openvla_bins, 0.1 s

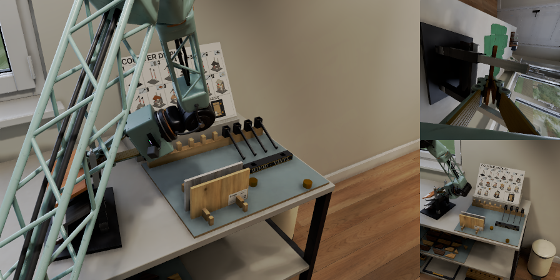R -340 71 1040, -90 44 10, -40 -70 -59, 8. Base. Camera 809, 2 -85 -53

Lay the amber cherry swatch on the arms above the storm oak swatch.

128 129 129 128 128 128 0 128 128 128
